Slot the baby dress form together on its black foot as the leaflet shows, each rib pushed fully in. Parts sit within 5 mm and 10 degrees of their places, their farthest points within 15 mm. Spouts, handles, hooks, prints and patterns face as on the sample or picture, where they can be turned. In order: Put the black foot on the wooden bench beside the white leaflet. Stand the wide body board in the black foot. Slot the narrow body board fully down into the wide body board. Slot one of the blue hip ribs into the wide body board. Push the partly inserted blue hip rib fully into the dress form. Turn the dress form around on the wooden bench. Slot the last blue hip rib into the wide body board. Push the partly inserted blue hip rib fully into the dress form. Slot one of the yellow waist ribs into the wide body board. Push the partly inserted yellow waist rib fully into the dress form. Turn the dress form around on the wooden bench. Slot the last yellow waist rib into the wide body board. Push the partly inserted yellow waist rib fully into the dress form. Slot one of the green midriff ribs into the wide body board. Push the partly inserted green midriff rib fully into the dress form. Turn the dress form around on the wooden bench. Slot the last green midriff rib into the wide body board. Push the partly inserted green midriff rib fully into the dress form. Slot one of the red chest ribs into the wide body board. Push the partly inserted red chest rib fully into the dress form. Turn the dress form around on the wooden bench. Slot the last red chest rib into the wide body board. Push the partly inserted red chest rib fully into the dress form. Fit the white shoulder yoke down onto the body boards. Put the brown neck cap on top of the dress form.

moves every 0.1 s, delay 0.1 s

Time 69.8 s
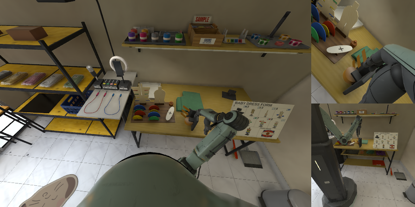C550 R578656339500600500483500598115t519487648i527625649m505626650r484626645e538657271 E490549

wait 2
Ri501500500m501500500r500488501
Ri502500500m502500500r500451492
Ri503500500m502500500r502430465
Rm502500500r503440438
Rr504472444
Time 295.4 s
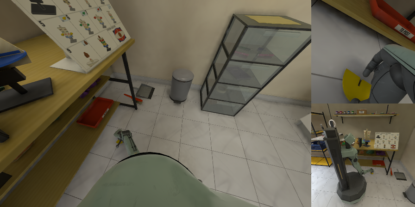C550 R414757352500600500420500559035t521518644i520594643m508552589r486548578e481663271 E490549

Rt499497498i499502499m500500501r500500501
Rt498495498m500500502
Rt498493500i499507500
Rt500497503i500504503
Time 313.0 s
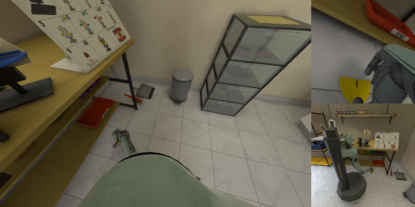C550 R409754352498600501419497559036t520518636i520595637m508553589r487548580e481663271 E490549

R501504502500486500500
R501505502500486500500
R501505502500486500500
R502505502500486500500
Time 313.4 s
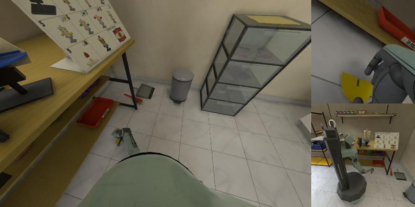C550 R410756353498600501408497540036t520518636i520595637m508553589r487548580e479660278 E490549

R501505502500486500500
R501504502500488500500
R501503502500491500500
R500502501500495500500
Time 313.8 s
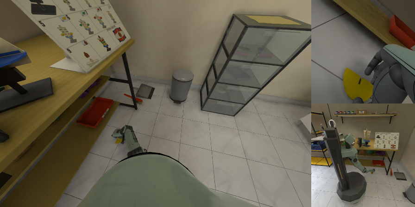C550 R410758354497600501403497523036t520518636i520595637m508553589r487548580e476656287 E490549

R500501500
hold
hold
R500502500
R499504500
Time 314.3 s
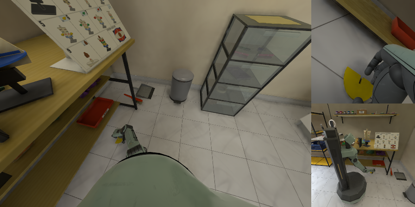C550 R410759354497600501402497522036t520518636i520595637m508553589r487548580e476655288 E490549

R499506500
R500506500
R500505500
R500504501
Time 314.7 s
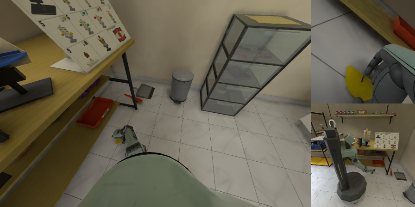C550 R410761354497600501402497522036t520518636i520595637m508553589r487548580e474653291 E490549

R500503500
R500503499
R500503499
hold
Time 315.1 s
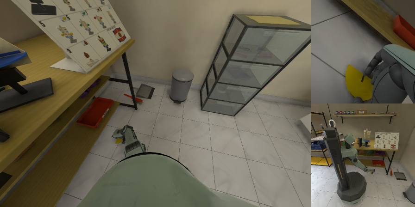C549 R410762354498600501402498522036t521518636i520595637m508553589r487548580e473652292 E490549

hold
R500504499t500502497i501498497
R500506499500499501500t499503500i500497500r500500499
R500505498t499506499i501494499m500500497r500500497
Rt499502499i500499499m500499500r499500500
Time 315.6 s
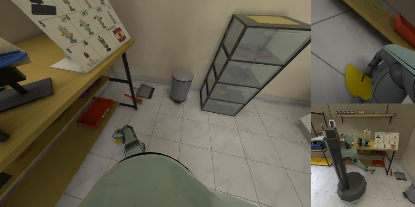C549 R410762355498600501402498522035t522518634i521592636m508553589r487548579e472651294 E490549

Rt498502500i500501500m500500501r500500501
Rt499504500i500499500m500500501r500500501
Rt499505500i500497500m500500496r501500496
Rr500500496
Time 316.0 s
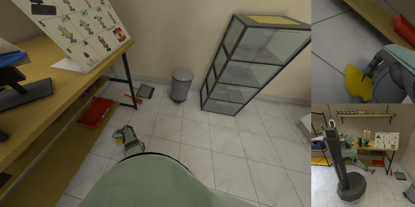C549 R410762354498600501402498522034t522519634i521592636m508552589r486548579e472651294 E490549

Rm500500496
R500504498m500500496r500500497
R500505498t500505499i500497499m500500496r500500497
Rm500500496r500500497
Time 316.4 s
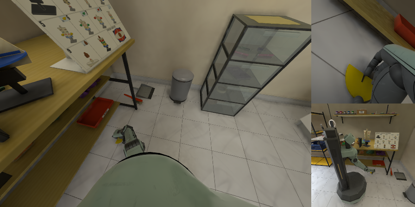C549 R410763355498600501402498522033t522519633i521591635m508552583r487548574e472650295 E490549

Rm500500496r500501497
Rm500501497
hold
Rt499505500m500501499r500501498
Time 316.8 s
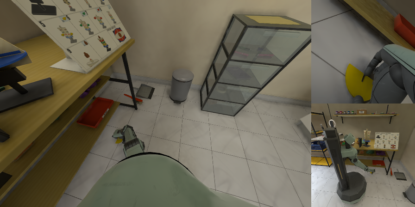C549 R410763355498600501402498521034t522519633i521591635m508554578r487550570e472650295 E490549

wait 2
R500503497
R500502497
R500501497
hold
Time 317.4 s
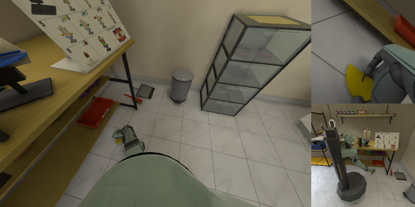C549 R410763354498600501402497521033t521520633i521591635m508554578r487550569e472651294 E490549

R501500498
R501499499
R501498499
R500496500
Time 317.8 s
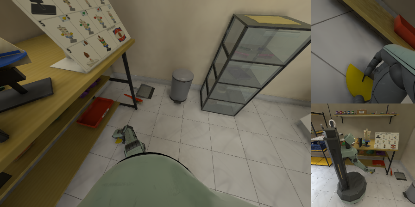C550 R410762354497600501402497521032t521521633i521591635m508554578r487550569e473652292 E490549

R500493500t501503499r500501500
R500492500
R500495499
hold
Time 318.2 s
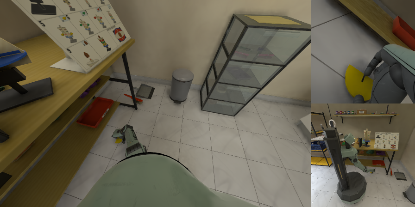C550 R410759354497600501402497521032t522521633i521591635m508554578r487551569e475654289 E490549

hold
hold
R500493500
R500484500
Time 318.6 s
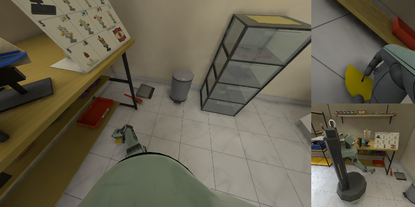C550 R410758354497600501402497521032t522521633i521591635m508554578r487551569e476655288 E490549

R500479500
R499477500
R496476499
R492477497
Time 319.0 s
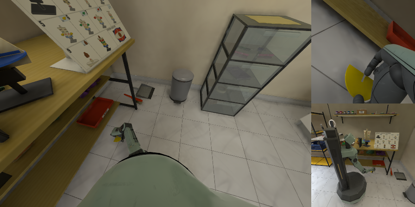C550 R409748353497600501402497521032t522521633i521591635m508554578r487551569e479659281 E490549

R487480495
R483484494
R481486493
R479488492
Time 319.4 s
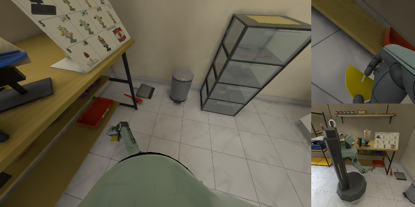C550 R403740351497600501402497521032t522521633i521591635m508554578r487551569e477660278 E490549

R478489492
R478489493
R479489493
R479489492
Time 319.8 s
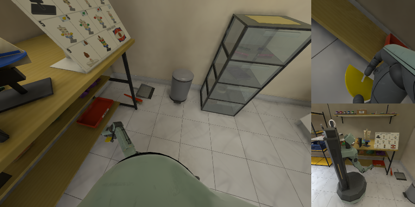C550 R393736347497600501402497521032t522521633i521591635m508554578r487551569e474659278 E490549

R478490492
R478491492
R478493492
R477495491
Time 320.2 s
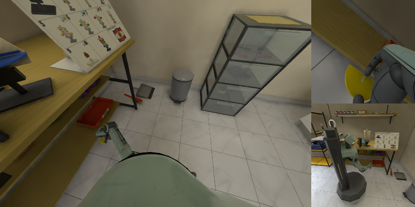C550 R383732344497600501402497521032t522521633i521591635m508554578r487551569e470658277 E490549

R476498491
R476501491
R477502492
R477502492
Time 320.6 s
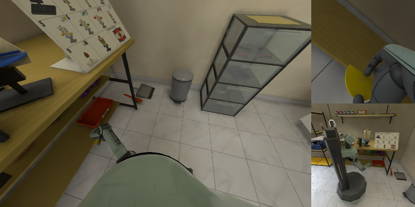C550 R373732340498600501402498521032t522521633i521591635m508554578r487551569e464655279 E490549

R476502491
R477503491
R477503491
R477503492
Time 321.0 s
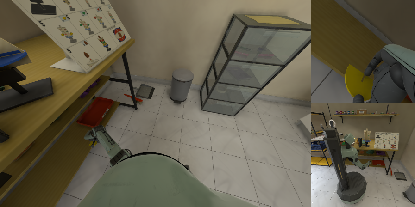C550 R363733336498600501402497521032t522521633i521591635m508554578r487551569e456651280 E490549

R479502493
R484502494
R491501497
hold
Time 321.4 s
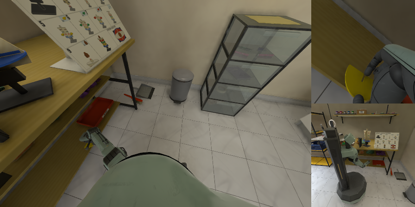C550 R355734334497600501402497521032t522521633i521591635m508554578r487551569e450647281 E490549

hold
hold
R503502501
R505505502
R506506502
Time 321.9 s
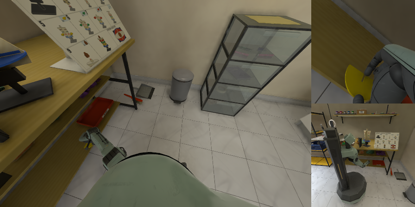C550 R356735334497600501402497521032t522521633i521591635m508554578r487551569e451648282 E490549

R506506502500499500500
R505506502
R504505503
R503503502
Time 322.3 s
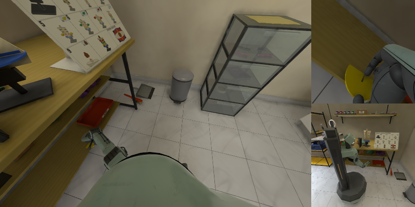C550 R358737335497600501402497520032t522521633i521591635m508554578r487551569e451648283 E490549

hold
hold
hold
R497499497
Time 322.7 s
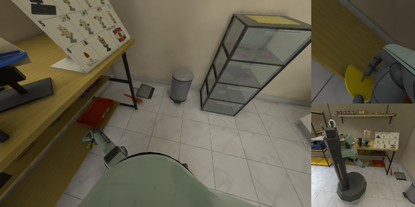C550 R359738335497600501402497520032t522521633i521591635m508554578r487551569e452648283 E490549

R494499495
R492499494
R492500494
R493500494
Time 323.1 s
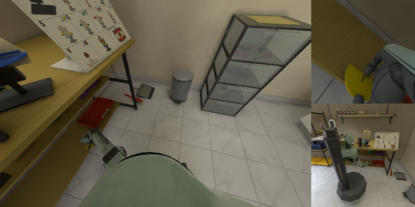C550 R356738333497600501402497520032t522521633i521591635m508554578r487551569e450647282 E490549

R494499495
R496499497
hold
hold
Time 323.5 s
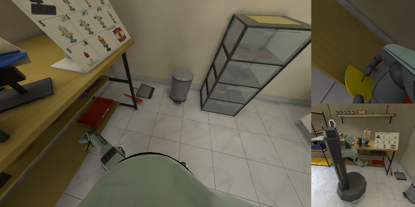C550 R354738331497600501402497520032t522521633i521591635m508554578r487551569e449646282 E490549

hold
R500502500500501500500
R500508500e501509499
R500513500e501515499
R500513500e501515499
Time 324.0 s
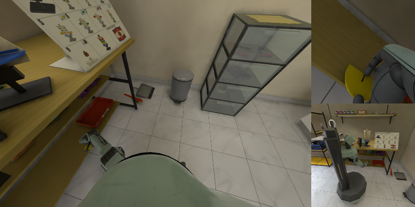C550 R354738331497600501402497521032t522521633i521591635m508554578r487551569e449646281 E490549

R500506500e501508500
hold
hold
hold
hold
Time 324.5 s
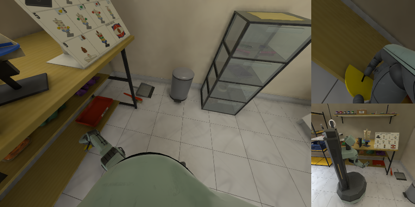C550 R354738331497600501402497521032t522521633i521591635m508554578r487551569e449647281 E490549

R500501500
R500502500
R500503500
R500503500
R500502500
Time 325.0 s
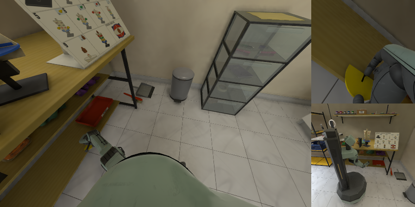C550 R354739331497600501402497521032t522521633i521591635m508554578r487551569e448646282 E490549

R500502501
hold
hold
hold
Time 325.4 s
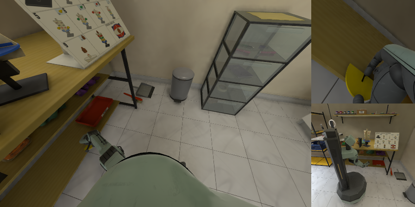C550 R354739332497600501402497521032t522521633i521591635m508554578r487551569e448645282 E490549

Rt500501500i500498499
Rt500499500i500499500
Rt500499501i500501501
Rt499499502i500501503
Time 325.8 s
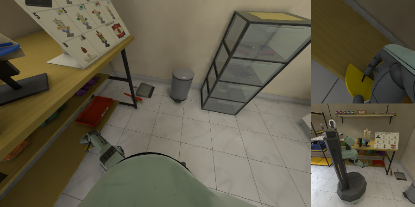C550 R354740332497600501402497521032t522521633i521591635m508554578r487551569e448645282 E490549

Rt499499503i499503504m500500502r500499502
Ri499502502m500499506r500498505
R500499499t497497506i499503504m500499505
R500498499t499494509i499506508m500499505r500499504
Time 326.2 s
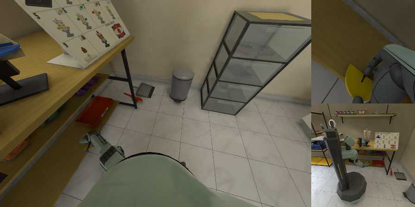C550 R354739331497600501402497521035t521519637i520593639m508553583r487549573e448646282 E490549

R500496500t499496508i499505509m500500504r500499504
R501495500500500500500i499508507m500500505r500499504
R501494500t500498502i500508504m500500504r500500504
R500490500t500498500
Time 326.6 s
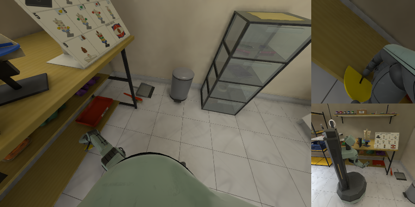C550 R355737331497600501402497521043t520514645i519602649m508552588r487548578e450647281 E490549

R499486500t500500499i500499499
R500484500t499501500i500497498m500500501
R500484500t498501500i500497497
R500485500
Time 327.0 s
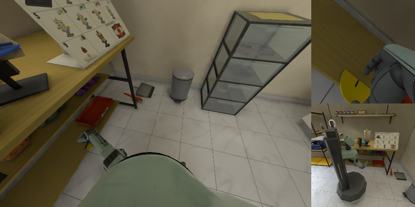C550 R354730331497600501402497521043t519514645i519600647m508552589r487549579e452650279 E490549

R500489500t499499500
hold
hold
R500500500t500499500
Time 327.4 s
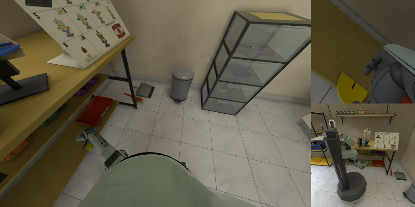C550 R354727331497600501402497521043t518513645i519600646m508552590r487549579e453650278 E490549

hold
R500498500
R500493500e500492500
R500487500e500486500
R500486500e500485500
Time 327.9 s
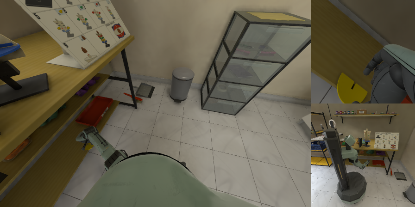C550 R354727331497600501402497521044t518513645i519600646m508552590r487549579e453649278 E490549

R500493500e500492500
R500499500
hold
hold
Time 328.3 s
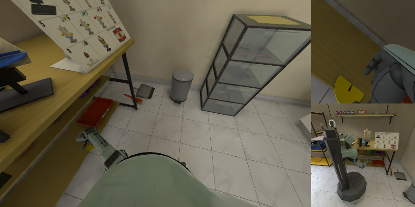C550 R354727331497600501402497521044t518513645i519600646m508552590r487549579e453650278 E490549

hold
Rt501500500
Rt501498501i501503502m500500503
Rt502491503i503509504m499502520
Rt501484503i506515504m498525546
Rt503482502i507517501m499552552
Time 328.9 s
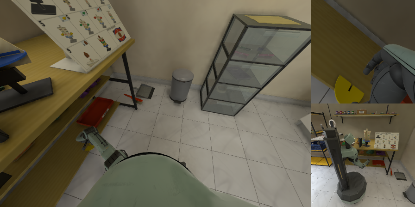C550 R354727331497600501402497521059t519504648i522610650m507555613r487549579e453650278 E490549

Rt502484500i507515499m501563538
Rt500489499i506509499m502543516
Rm502525502
Ri502501500m501512499
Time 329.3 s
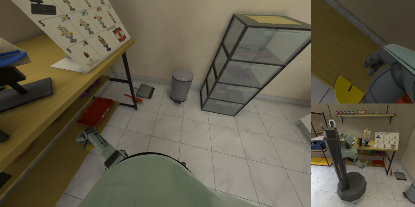C550 R354727331497600501402497521113t521488648i530625649m508616651r487549579e453650278 E490549

Rt499500500m500508499
Rt499501500i500499500m500499499
R501500500497503501500t499504501i500495501m500493500
R503500500494506501500t500508501i500492500m500490500
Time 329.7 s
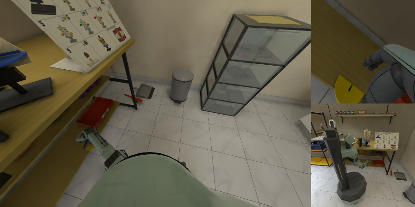C550 R354727331497600500402497522115t520488648i531624650m508623650r487549579e453650278 E490549

R506500500492509501500t500510501i500491500m500490500
R507500500489511502500t500511500i500490500m500489500
R507500500488513502500t500510500i500490500m500489500
R508500500487514502500t500510500i500490500m500489500
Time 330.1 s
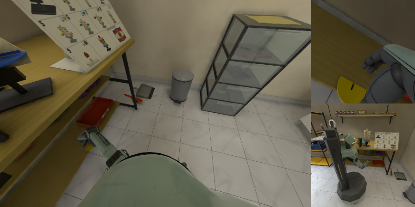C550 R357727331493599487407499536091t520500649i531612650m508610650r487549579e455651279 E490549

R508500500487514502500t500511500i500490500m500489500
R508501500487513502500t500511500i500489500m500489500
R508501500487513501500t500511500i500489500m500489500
R508501500487514501500t500510500i500489500m500489500
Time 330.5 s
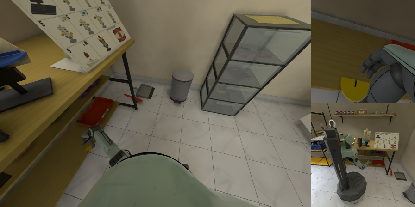C550 R360727330486594470416505555065t520513649i531598650m508596650r487549579e458653279 E490549

R508501500488514502500t500510500i500489500m500489500
R508501499488513502500t500509500i500489500m500489500
R507501499487513502500t500510500i500489500m500489500
R508501500487513501500t500510500i500489500m500495500
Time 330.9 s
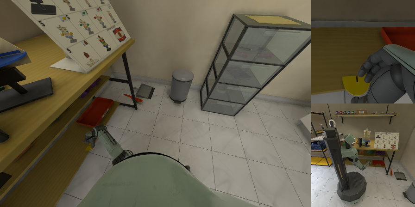C550 R363727329476587456429515569039t520525649i531584650m508582650r487549579e462655279 E490549

R508502499487513501500t500510500i500495500m500495500
R508501499487514502500t500501500m500498500
R508501500487514502500t501509497i499494498m500493498r500500499
R508502499487513501500t500501500i500498500m500499500r500500501
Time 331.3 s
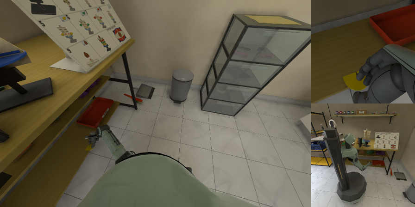C550 R366727329463576446444528578024t520533649i531577650m508576650r487549579e465656278 E490549

R508503498487513501500t500502500m500499500
R507502499488514501500t500507499i500498500m500497499r500500498
R507502499488514501500t499500500i500501500m500502500r500499500
R507503499487513502500t500500501i500501500
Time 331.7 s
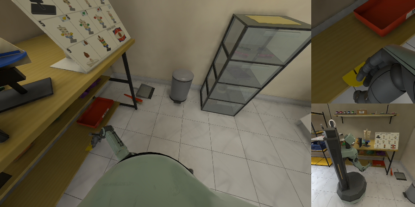C550 R368728328450564442460543581014t520539648i531573650m508572649r487549579e469658275 E490549

R507503499487513502500m500503501r500500501
R507504498487514501500
R507504497487514501500
R506504498487513501500
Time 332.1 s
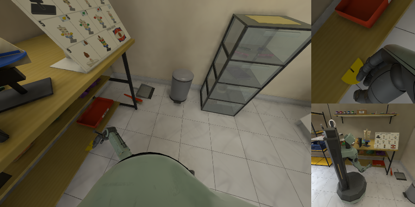C550 R371729327437551442476559577019t520537649i531575650m508575650r487548579e472660273 E490549

R505504498488513501500
R505505498488513501500
R505505498487514501500
R505505497487514501500
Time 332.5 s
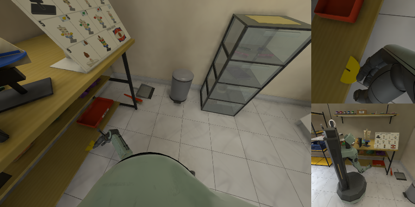C550 R373730327424539447490572568019t520537649i531575650m508575650r487548579e475662271 E490549

R505506496488514501500
R504505497488514501500
R504505497487513501500
R503506497487513501500
